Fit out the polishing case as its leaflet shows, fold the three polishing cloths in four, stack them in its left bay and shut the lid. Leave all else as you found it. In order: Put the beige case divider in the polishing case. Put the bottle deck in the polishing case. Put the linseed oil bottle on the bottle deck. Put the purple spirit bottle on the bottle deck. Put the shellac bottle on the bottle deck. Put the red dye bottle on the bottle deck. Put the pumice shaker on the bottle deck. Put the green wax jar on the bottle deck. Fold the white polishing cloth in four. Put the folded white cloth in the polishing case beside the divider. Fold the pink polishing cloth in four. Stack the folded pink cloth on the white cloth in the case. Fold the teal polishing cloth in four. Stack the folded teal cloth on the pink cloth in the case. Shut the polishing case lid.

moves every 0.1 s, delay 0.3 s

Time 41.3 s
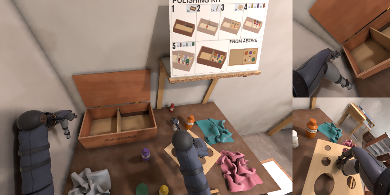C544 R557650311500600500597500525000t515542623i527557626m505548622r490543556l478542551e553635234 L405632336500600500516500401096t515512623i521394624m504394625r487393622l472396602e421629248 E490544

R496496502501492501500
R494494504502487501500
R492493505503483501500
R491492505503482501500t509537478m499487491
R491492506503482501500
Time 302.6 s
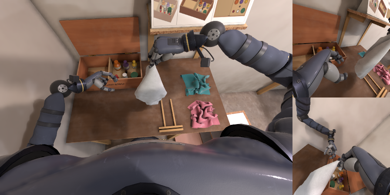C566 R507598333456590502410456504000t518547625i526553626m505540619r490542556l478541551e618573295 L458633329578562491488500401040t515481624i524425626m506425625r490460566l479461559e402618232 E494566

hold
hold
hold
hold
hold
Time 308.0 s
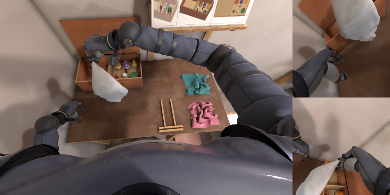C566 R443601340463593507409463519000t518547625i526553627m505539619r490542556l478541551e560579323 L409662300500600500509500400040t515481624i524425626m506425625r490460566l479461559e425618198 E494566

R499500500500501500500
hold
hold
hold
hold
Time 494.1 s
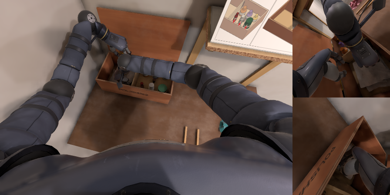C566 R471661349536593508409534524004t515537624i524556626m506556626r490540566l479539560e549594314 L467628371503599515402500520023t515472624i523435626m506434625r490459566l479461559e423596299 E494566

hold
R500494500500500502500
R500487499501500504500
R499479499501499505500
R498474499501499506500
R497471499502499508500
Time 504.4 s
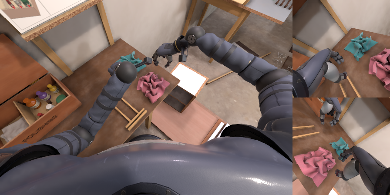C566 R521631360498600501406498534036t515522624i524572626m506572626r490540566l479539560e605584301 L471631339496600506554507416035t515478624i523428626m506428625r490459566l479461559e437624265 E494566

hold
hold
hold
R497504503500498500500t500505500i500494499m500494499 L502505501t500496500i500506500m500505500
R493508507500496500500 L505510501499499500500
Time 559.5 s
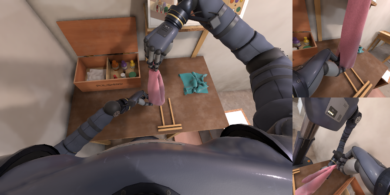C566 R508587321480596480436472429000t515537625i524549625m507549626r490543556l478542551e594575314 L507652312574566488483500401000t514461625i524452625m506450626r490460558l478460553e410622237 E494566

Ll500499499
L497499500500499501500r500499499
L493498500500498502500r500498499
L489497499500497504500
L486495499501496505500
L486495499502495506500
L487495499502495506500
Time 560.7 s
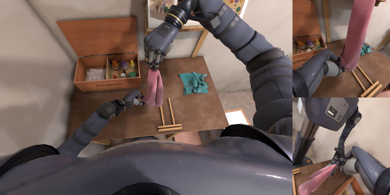C566 R508587321480596480436472429000t515537625i524549625m507549626r490543556l478542551e594575314 L496648312564577498494502400000t514461625i524452625m506450626r490457556l478458551e410622229 E494566

L490495501502496506500
L491495501502497506500
L491496501501497505500
L493497501501498504500e498499501
L495498501501499503500
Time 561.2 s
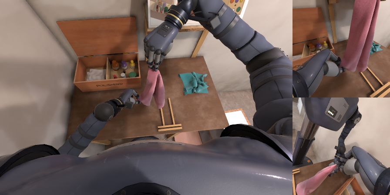C566 R508587321480596480436472429000t515537625i524549625m507549626r490543556l478542551e594575314 L490646313554584505500506400000t514461625i524452625m506450626r490457556l478458551e411622226 E494566

hold
hold
hold
hold
hold
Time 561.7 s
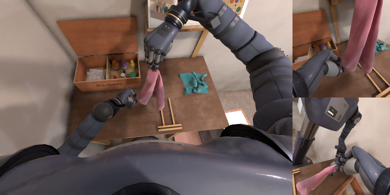C566 R508587321480596480436472429000t515537625i524549625m507549626r490543556l478542551e594575314 L488645313550586507502507400000t514461625i524452625m506450626r490457556l478458551e411622226 E494566

hold
hold
hold
hold
hold
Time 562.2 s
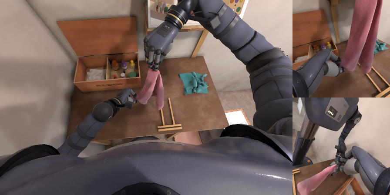C566 R508587321480596480436472429000t515537625i524549625m507549626r490543556l478542551e594575314 L488645313550586507502507400000t514461625i524452625m506450626r490457556l478458551e411622226 E494566

hold
hold
hold
hold
hold
hold
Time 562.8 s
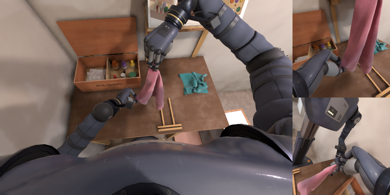C566 R508587321480596480436472429000t515537625i524549625m507549626r490543556l478542551e594575314 L488645313550586507502507400000t514461625i524452625m506450626r490457556l478458551e411622226 E494566

hold
hold
hold
hold
hold
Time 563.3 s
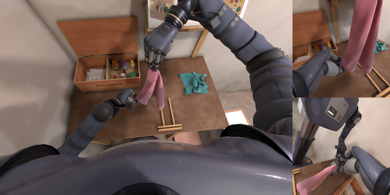C566 R508587321480596480436472429000t515537625i524549625m507549626r490543556l478542551e594575314 L488645313550586507502507400000t514461625i524452625m506450626r490457556l478458551e411622226 E494566

hold
hold
hold
hold
hold
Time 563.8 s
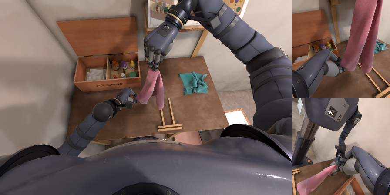C566 R508587321480596480436472429000t515537625i524549625m507549626r490543556l478542551e594575314 L488645313550586507502507400000t514461625i524452625m506450626r490457556l478458551e411622226 E494566

hold
hold
R500500500500503499500 L498498501500499501500
R500500501500506500500 L496496502501499502500
R501501502500509500500 L494494503501499503500
R502501503500511500500 L492494504501498503500
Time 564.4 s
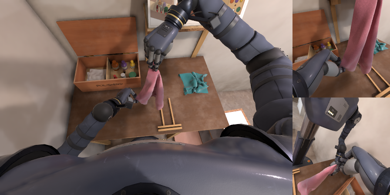C566 R508587321480596480434472430000t515537625i524549625m507549626r490543556l478542551e595575314 L487645314550586507502507400000t514461625i524452625m506450626r490457556l478458551e411622226 E494566

R502501503500512500500 L492493505501498503500
R501501503500512500500 L492493505500498504500
R501501503500513500500 L491492505501498504500
R501501503500513501500 L491492505501498503500
R501501503500513501500 L491493504501498503500
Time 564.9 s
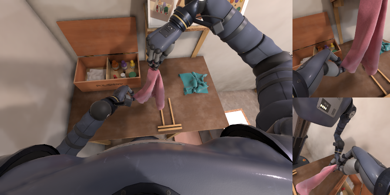C566 R509588323477596484422472444000t515537625i524549625m507549626r490543556l478542551e600575310 L483642316545589510505508400000t514461625i524452625m506450626r490457556l478458551e410622228 E494566

R501501503500512500500 L492493505501499504500
R500502503500512500500 L492493505501499504500
R500503504500513500500 L491493505501498503500
R500504504500513500500 L491493505501498503500
R499504504500512500500 L492492505500498504500
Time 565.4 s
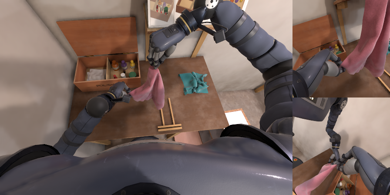C566 R509589325474596490411472464000t515537625i524549625m507549626r490543556l478542551e606575306 L478638319538591513507511401000t514461625i524452625m506450626r490457556l478458551e410622231 E494566

R499504504500512499500e508496494 L492492505500498504500
R499504505500512499500e508495495 L491493505501498503500
R499504505500513500500 L491494505501499503500
R498505504500513500500 L491494505500499504500
R498505504500512500500 L491493505500498504500
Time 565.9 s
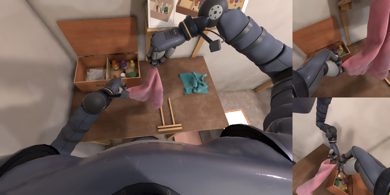C566 R508591328473596496405473486000t515537625i524549625m507549626r490543556l478542551e611574302 L473634322532593515510513401000t514461625i524452625m506450626r490457556l478458551e409622234 E494566

R499505505500512499500 L492493505501498503500
R499504505500513499500 L492493505501499503500
R499504505500513500500 L491493506500499504500
R498505504500512500500 L490494506500499504500
R498505505500512499500 L491494506500499503500
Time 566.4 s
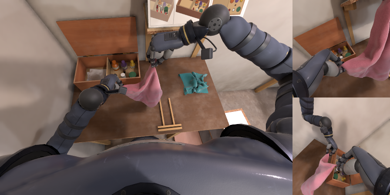C566 R508593331474596502404474509000t515537625i524549625m507549626r490543556l478542551e614573299 L468630324526595517512514402000t514461625i524452625m506450626r490457556l478458551e408621238 E494566

R499504505500513499500 L491494505500498503500
R499505505500513500500 L491493505500498503500
R499506504500513500500 L491494505500499503500
R498505504500512499500 L492494505500499503500
R498503503500507499500 L495496504
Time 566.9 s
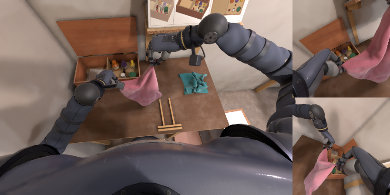C566 R507596333475597508408474531000t515537625i524549625m507549626r490543556l478542551e615574298 L463627327520596518514515402000t514461625i524452625m506451626r490457556l478458551e407620242 E494566

hold
L499500500500500501500
hold
hold
R499503502500505500500 L497497502500499501500
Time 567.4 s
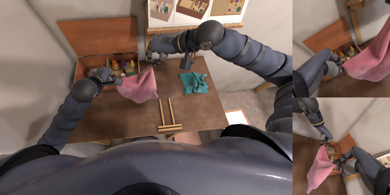C566 R507598335477597510412475541000t515537625i524549625m507549626r490543556l478542551e614576298 L461625329517597518514515402000t514461625i524452625m506451626r490457556l478458551e407620244 E494566

R498507505500510500500 L493495505500499502500
R498509505499513500500 L491494507501499503500
R498509506499513499500 L490494506501499504500
R498508506500513499500 L491494505500499503500
R498509505500512499500 L491493506500499503500
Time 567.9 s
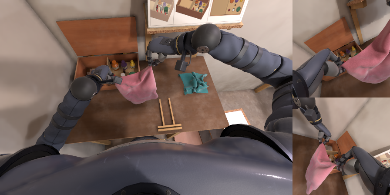C566 R506600336479597512418476552000t515537625i524549625m507549626r490543556l478542551e612578298 L458624331513597518515516402000t514461625i524452625m506451626r490457556l478458551e406619246 E494566

R498509505500512500500 L492494506500499503500
R498509506500513500500 L492494506500499503500
R498509506500513499500e488509504 L492494506500499503500e495495509
R497509506499512499500 L491493506501499503500
R497509506499512499500 L491493506501499503500
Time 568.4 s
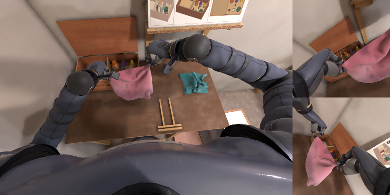C566 R505605340483597516432477569000t515537625i524549625m507549626r490543556l478542551e607585299 L453620334507598519516518403000t514461625i524452625m506451625r490457556l478458551e405618251 E494566

R497509505500513499500 L491494506500499503500
R498509505500513500500 L491494506500499504500
R498509506500512500500 L492493506
R498508505500511499500 L493494505501500503500
R498506504500509499500 L494495504
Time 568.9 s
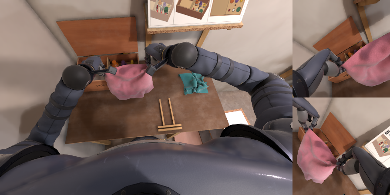C566 R504610343488598518450478584000t515537625i524549625m507549626r490543556l478542551e600590301 L448617337501598520516519403000t514461625i524452625m506451625r490457556l478458551e402616255 E494566

R498505503500507500500 L496497503500500502500
R499504502500505500500 L497497502
R500502501 L499498501
hold
hold
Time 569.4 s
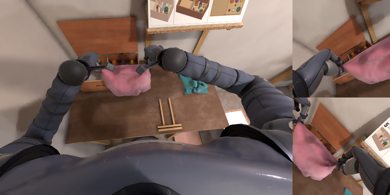C566 R503613345491598519463479591000t515537625i524549625m507549626r490543556l478542551e594595302 L446615339497598520516520403000t514461625i524452625m506451625r490457556l478458551e401614257 E494566

L500500500
hold
hold
hold
hold
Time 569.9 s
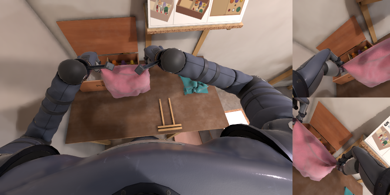C566 R503613345491598520464479591000t515537625i524549625m507549626r490543556l478542551e594595302 L445615340497598520516520403000t514461625i524452625m506451625r490457556l478458551e401614257 E494566

hold
hold
hold
hold
hold
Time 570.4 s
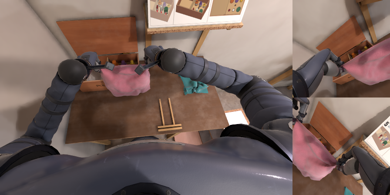C566 R503613345491598520464479591000t515537625i524549625m507549626r490543556l478542551e594595302 L445615340497598520516520403000t514461625i524452625m506451625r490457556l478458551e401614257 E494566

hold
hold
hold
hold
hold
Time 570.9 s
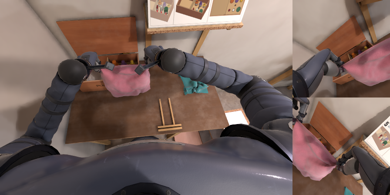C566 R503613345491598520464479591000t515537625i524549625m507549626r490543556l478542551e594595302 L445615340497598520516520403000t514461625i524452625m506451625r490457556l478458551e401614257 E494566

hold
hold
hold
hold
hold
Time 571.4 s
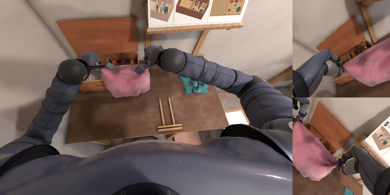C566 R503613345491598520464479591000t515537625i524549625m507549626r490543556l478542551e594595302 L445615340497598520516520403000t514461625i524452625m506451625r490457556l478458551e401614257 E494566

hold
hold
hold
hold
Le510507497
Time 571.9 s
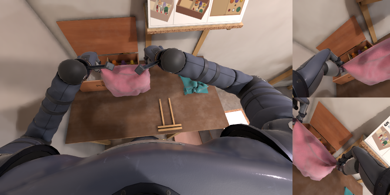C566 R503613345491598520464479591000t515537625i524549625m507549626r490543556l478542551e594595302 L445615340497598520516520403000t514461625i524452625m506451625r490457556l478458551e401614257 E494566

Le521514494
Le526516492
Le523513494
hold
hold
hold
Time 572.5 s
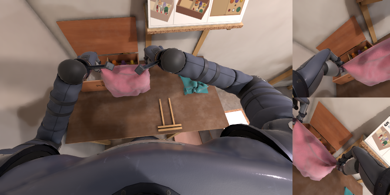C566 R503613345491598520464479591000t515537625i524549625m507549626r490543556l478542551e594595302 L445615340498598520516520403000t514461625i524452625m506451625r490457556l478458551e410620255 E494566

hold
hold
hold
hold
R500501500 L500501500
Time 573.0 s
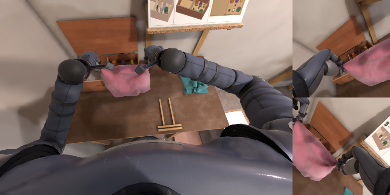C566 R503613345491598520464479591000t515537625i524549625m507549626r490543556l478542551e594595302 L445615340497598520516520403000t514461625i524452625m506451625r490457556l478458551e411620254 E494566

R499504502500501500500 L498504502
R498509504 L497509504500501500500
R497516502499502500500 L497515502500502500500
R497521499 L498520498500502500500
R498522495500502500500 L498522495500502500500
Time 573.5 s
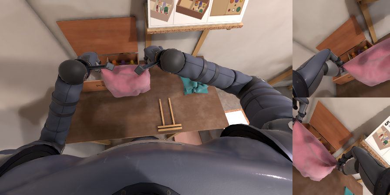C566 R503615346491598520464479591000t515537625i524549625m507549626r490543556l478542551e593596302 L445617341497598520515520403000t514461625i524452625m506451625r490457556l478458551e411620254 E494566

R499521492500503499500e499508493 L499521492
R499520490499502499500e499507494 L500520489499501500500
R500520488498502500500e499508492 L501519487498501500500
R500519486498502500500 L500518486498501500500
R501517485498501499500 L501516485498501500500
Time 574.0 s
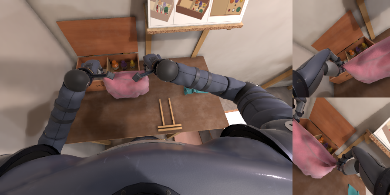C566 R502627344493598519468480593000t515537625i524549625m507549626r490543556l478542551e592600298 L444628338498598519512519403000t514461625i524452625m506451625r490457556l478458551e409621244 E494566

R501516483498501499500 L501516483
R501516482 L502515482499500499500
R501515482499500500500 L502514482498500499500
R502514482498500499500 L502514482498500500500
R502514482 L502514482498500500500
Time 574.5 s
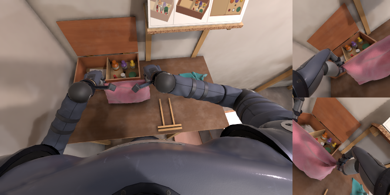C566 R502636335494599515470484594000t515537625i524549625m507549626r490543556l478542551e592605293 L445637329499599516511516402000t514461625i524452625m506451625r490457556l478458551e408621233 E494566

R502514482499500499500 L502514482
R502514481498500499500e503504491 L502514482498500500500
R502515481e503503492 L503514481
R502514482499500500500 L502514481498500500500
R501515481498500500500 L502515482
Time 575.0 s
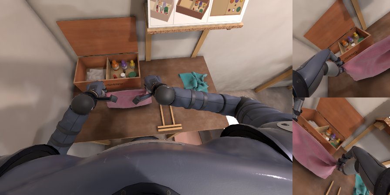C566 R503644325496599512470487594000t515537625i524549625m507549626r490543556l478542551e594608287 L446644319499599513511513401000t514461625i524452625m506451625r490457556l478458551e407620222 E494566

R501514481 L502515482498500500500
R501515482498500499500 L502515482
R502515482 L502514482498500500500
R501515483498500499500 L502515483
R501514485 L502514486499500499500
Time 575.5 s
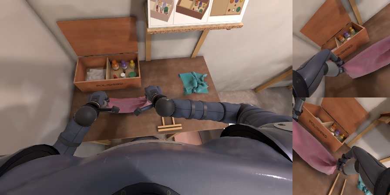C566 R504652315496599510470490595000t515537625i524549625m507549626r490543556l478542551e595611281 L447652309499599510511510401000t514461625i524452625m506451625r490457556l478458551e407617212 E494566

R501512489499500500500 L501512489498500499500
R501510492499500500500 L501509492
R501508495 L501507495
L500504497
R500501499 L500502499
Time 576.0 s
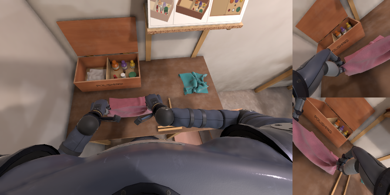C566 R505659308497600507470492595000t515537625i524549625m507549626r490543556l478542551e595613276 L448659302500600507511507401000t514461625i524452625m506451626r490457556l478458551e408615206 E494566

hold
hold
hold
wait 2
R499502504499500500500e499498506 L499501505499500500500
R498504509 L498504510
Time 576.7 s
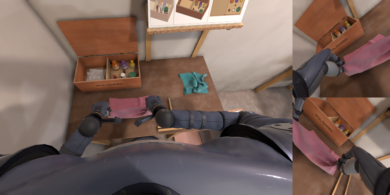C566 R505660307497600507470492595000t515537625i524549625m507549626r490543556l478542551e595613276 L448660301500600507511507401000t514461625i524452625m506451626r490457556l478458551e408614205 E494566

R498507516498501499500 L497507516498500500500
R497509520497502499500 L497509521498500500500
R497510521497502499500 L497510522497500500500
R497511520498501499500 L496511522497500500500e498506524
R497512520498501499500 L496512521498500499500e498505523
